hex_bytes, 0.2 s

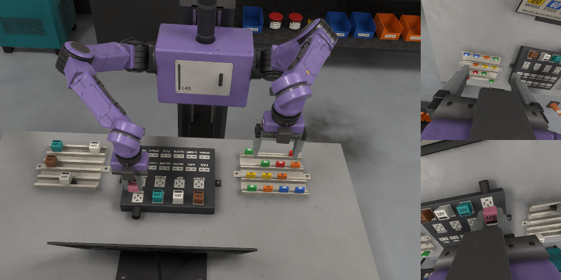R -175 931 671, 0 100 1, -100 0 1, 28. L 209 773 676, 0 100 0, -100 0 3, 94. Base. Camera 1030, 4 74 67, 100 -5 0

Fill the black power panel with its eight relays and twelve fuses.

82A7D8889800800800FFF800800800800800800000800800800
